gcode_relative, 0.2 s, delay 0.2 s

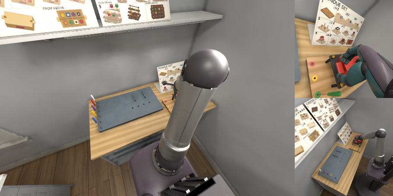R 448 -321 243, 5 -10 -99, 73 -67 10, 34, tips 15 22 124, 24 71 125, 6 72 125, -10 40 66, -22 39 59. Base. Camera 13 122 832, 60 -26 -76, -39 -92 0

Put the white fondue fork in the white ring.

G91 G1 X20.0 Y45.2 Z2.2 A0.2 B0.2 C4.7 S33.9
